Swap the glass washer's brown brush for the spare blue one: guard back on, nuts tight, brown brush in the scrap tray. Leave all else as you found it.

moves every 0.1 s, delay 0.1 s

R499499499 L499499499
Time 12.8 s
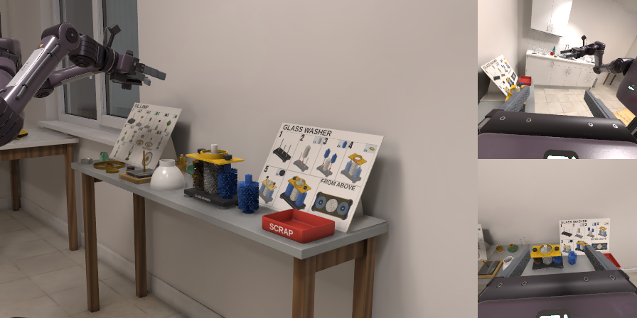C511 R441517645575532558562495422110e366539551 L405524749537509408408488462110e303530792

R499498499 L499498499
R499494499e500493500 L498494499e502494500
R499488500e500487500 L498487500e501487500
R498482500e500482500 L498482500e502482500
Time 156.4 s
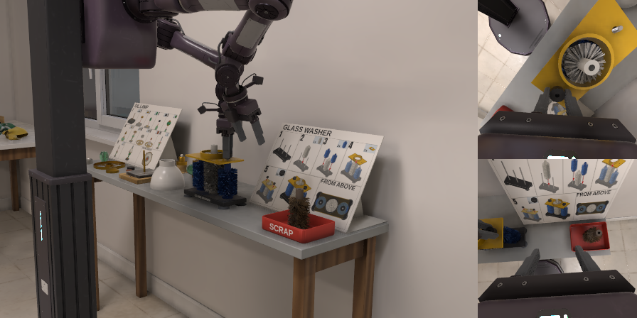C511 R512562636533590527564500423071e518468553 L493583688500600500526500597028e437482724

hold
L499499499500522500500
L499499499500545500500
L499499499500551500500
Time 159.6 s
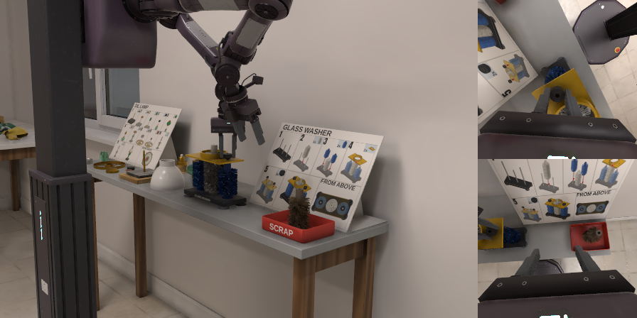C511 R512562636533590527564500423071e518468553 L493584688500600500400500495038e445464718

hold
L498499501500498500500
L498493501500492500500
L499488501500483500500
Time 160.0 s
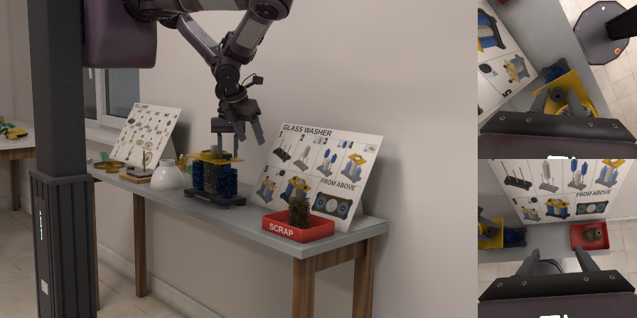C511 R512562636533590527564500423071e518468553 L493582688500600500401500490038e444464718

L499491500500468500500
L498497500500454500500
L498499500500448500500
L499499501500447500500
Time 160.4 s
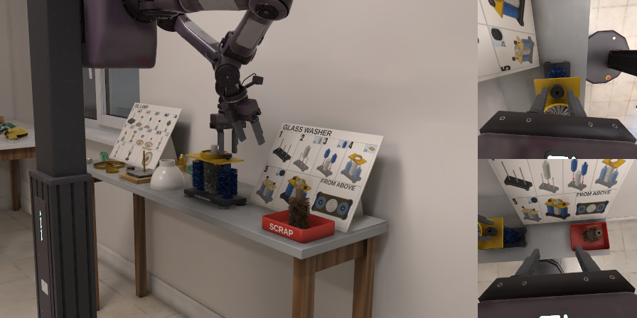C511 R512562636533590527564500423071e518468553 L493580688500600500426500432038e442469722

L498500500500447500500
L498500500500446500500
L498500500500447500500
L498499500501448500500
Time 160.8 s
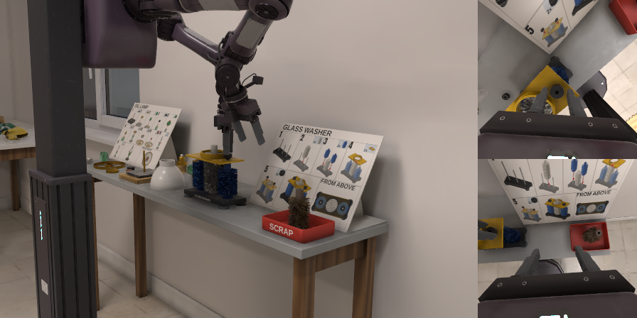C511 R512562636533590527564500423071e518468553 L493580688500600500500500400038e438477725

L498499500501447500500
L499500500500446499500
L499500500500447499500
L498499500500447500500
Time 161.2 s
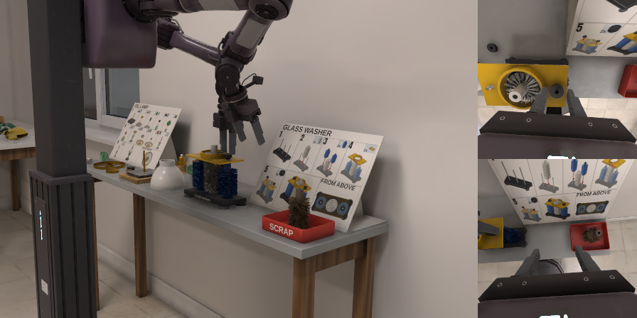C511 R512562636533590527564500423071e518468553 L493580688500600500573500432038e436484726

L498499500500447500500e500506498
L499500500500447500500e503498498
L499499500500447500500e503498498
L499499500500447500500e501499499
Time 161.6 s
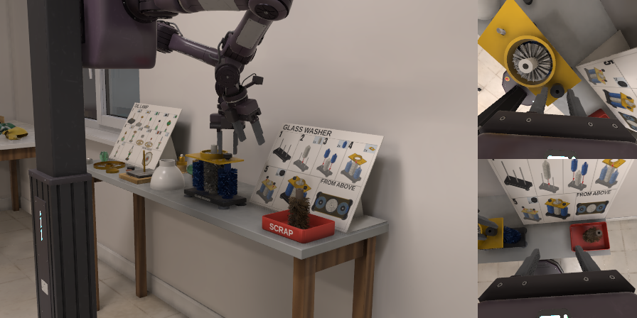C511 R512562636533590527564500423071e518468553 L493580688500600500600500508038e435485725

L498499500500447500500e500501499
L498499501500447500500e502499498
L499499501500447500500
L499500500500449500500e502501498
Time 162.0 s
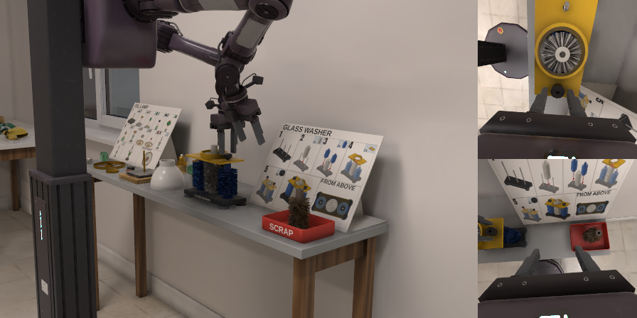C511 R512562636533590527564500423071e518468553 L493580688500600500562500578038e435486725

L498507500500462500500
L498511500500477500500
L498508500500489500500
hold
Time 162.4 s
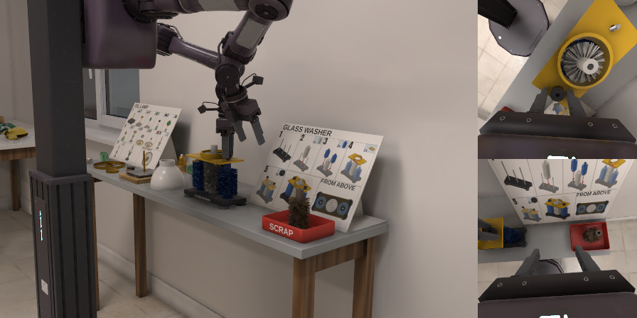C511 R512562636533590527564500423071e518468553 L493584688500600500526500597038e435488725

hold
L498499500500500500480
hold
hold
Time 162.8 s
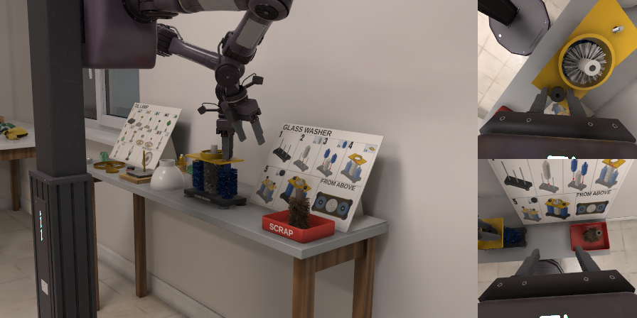C511 R512562636533590527564500423071e518468553 L493584688500600500526500597038e435488725

hold
hold
hold
L498500499500504500500
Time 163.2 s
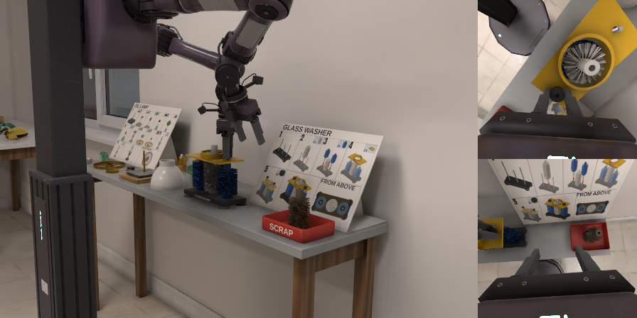C511 R512562636533590527564500423071e518468553 L493584688500600500526500597029e435488725

L499500499500522500500e505490498
L499500499499542500500
L499500499500551500500
L499500499500552500500
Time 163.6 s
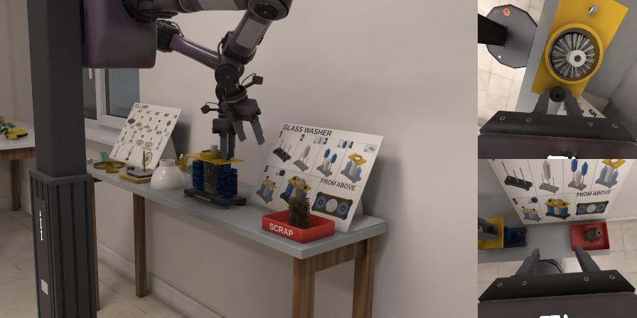C511 R512562636533590527564500423071e518468553 L493584688500600501572500570029e437483724

L499500499499551500500
L499500499499551500500e506484497
L499500499500552500500
L499500499500552500500
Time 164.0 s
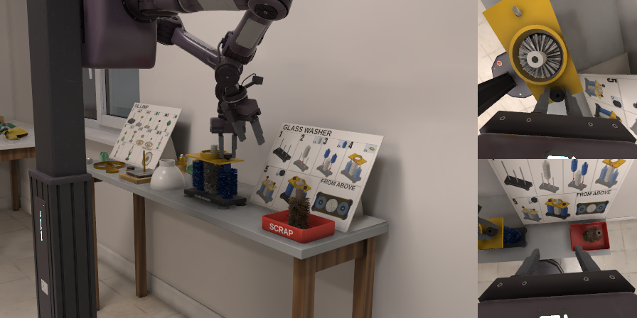C511 R512562636533590527564500423071e518468553 L493584688500600501600500497029e440477723

L499500499499552500500
L499500499500552500500e509483491
L499500499500551500500
L499500499500551500500
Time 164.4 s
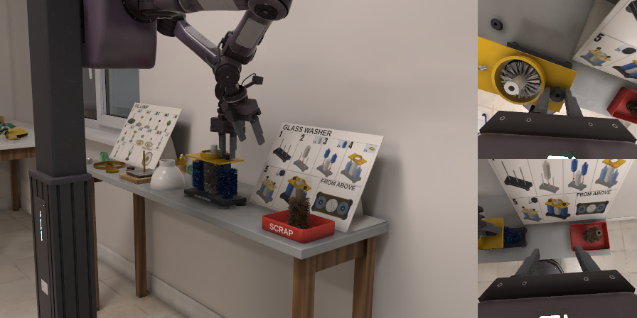C511 R512562636533590527564500423071e518468553 L493584688500600500568500426029e443469720

L499500499500552500500
L499500499500552500500e506491492
L499500500500551500500e503499497
L499500500500551500500e500503499
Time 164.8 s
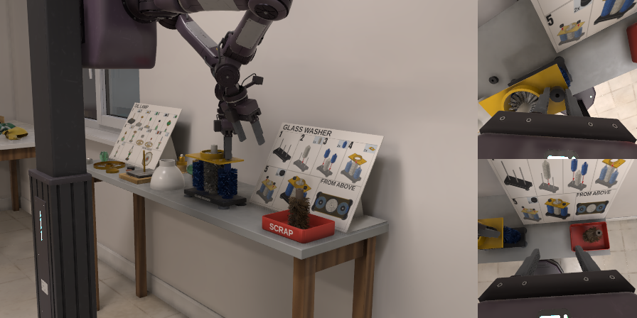C511 R512562636533590527564500423071e518468553 L493584688500600500494500400029e445465718

L499500500500551500500e501503499
L499500499500552500500e502503499
L499500499500552500500e502502498
L499500499500552500500e502502498
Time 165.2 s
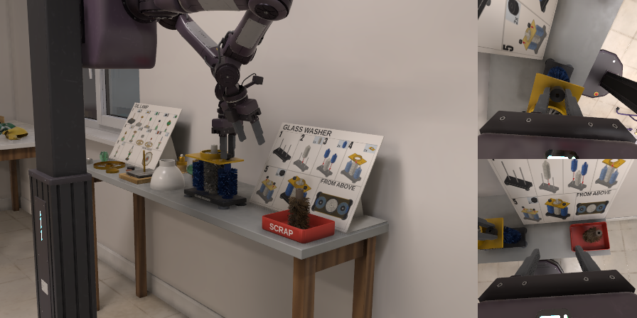C511 R512562636533590527564500423071e518468553 L493584688500600500424500435029e445465718

L499500499500551500500e502502498
L499500499500547500500e502503499
L499500499500530500500
hold
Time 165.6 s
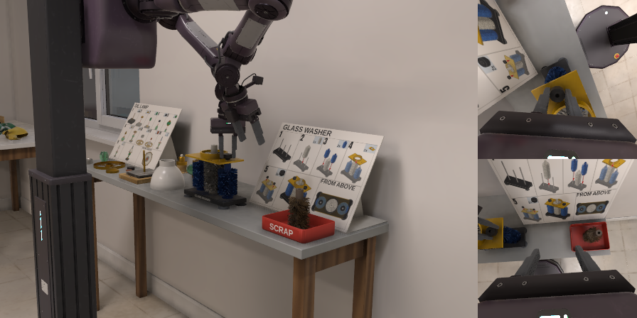C511 R512562636533590527564500423071e518468553 L493584688500600500400500494029e445465718

hold
L499500499500500500500
hold
L499499500
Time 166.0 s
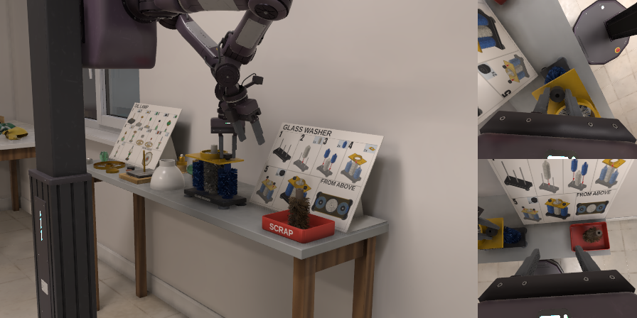C511 R512562636533590527564500423071e518468553 L493584688500600500400500496029e445465718

hold
hold
hold
L499499500500500500500
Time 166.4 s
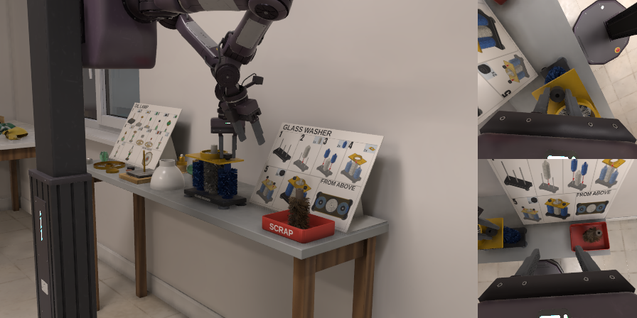C511 R512562636533590527564500423071e518468553 L493584688500600500400500495029e445465718

hold
hold
hold
L499499500500500500510
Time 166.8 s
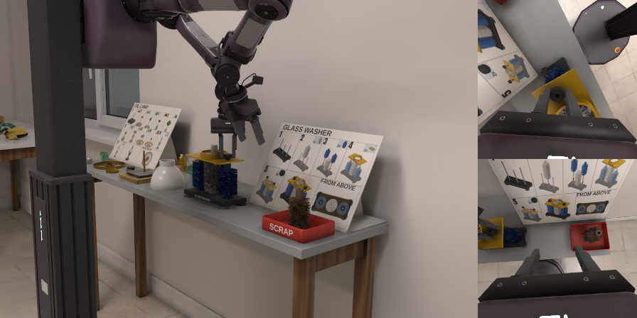C511 R512562636533590527564500423071e518468553 L493584688500600500400500496029e445465718

hold
hold
hold
hold
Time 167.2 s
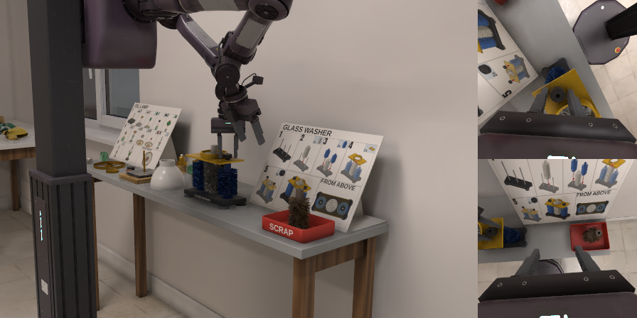C511 R512562636533590527564500423071e518468553 L493584688500600500400500496039e445465718

L498495500500495500500
L498488500500487500500
L499488500500473500500
L498495501500458500500
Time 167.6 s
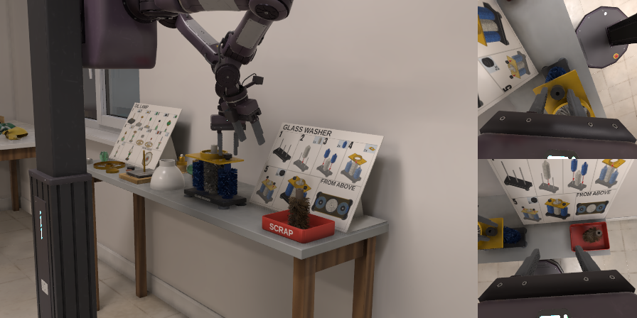C511 R512562636533590527564500423071e518468553 L493580688500600500404500473039e443464720

L498499500500450500500
L499500500500447500500
L499500500500446500500
L498500500500447500500
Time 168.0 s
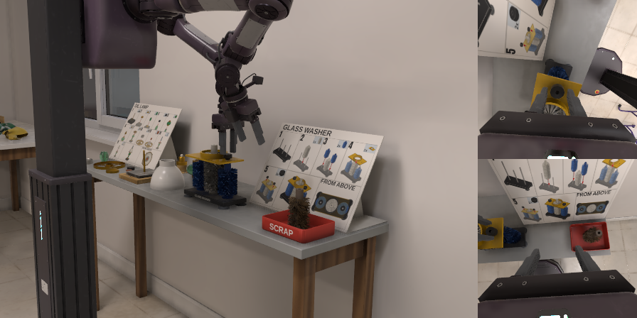C511 R512562636533590527564500423071e518468553 L494580688500600500453500412039e440472723

L498499500500447500500
L498499500500447500500
L498500500501447500500
L499500500501447500500
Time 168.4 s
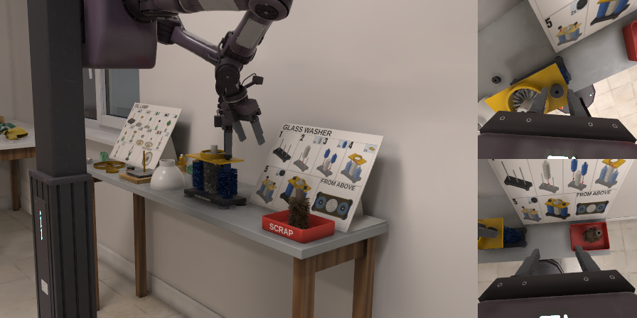C511 R512562636533590527564500423071e518468553 L493580688500600500532500405039e437480725

L499499500500447500500
L498499500500447500500e496512500
L498500500500447500500
L498500500500447500500e499504499
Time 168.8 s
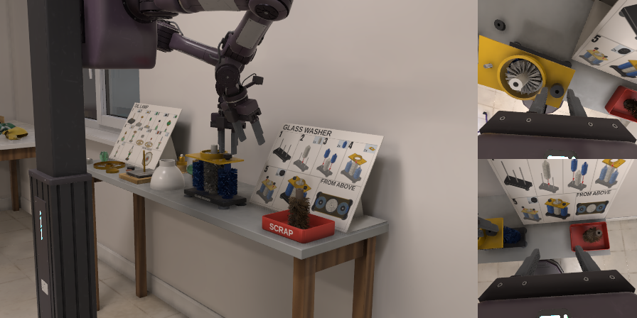C511 R512562636533590527564500423071e518468553 L493580688500600500591500459039e435486725

L499499500500447500500e502497499
L499499500501447500500e502499498
L499499499501447500500e502499498
L499499500500447500500e501499499
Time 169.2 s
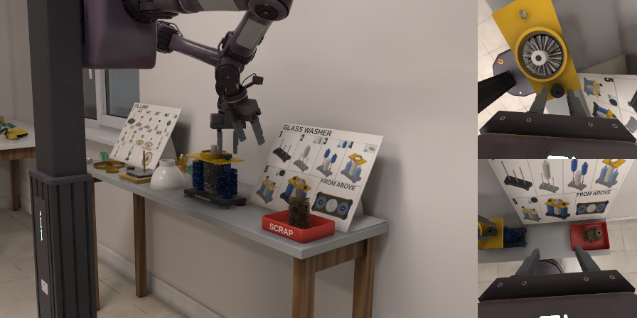C511 R512562636533590527564500423071e518468553 L493580688500600500592500539039e435486725

L499499500500447499500e501499499
L498500500500447500500e500501499
L498504500500456500500e501502498
L498511500500471500500e502505496
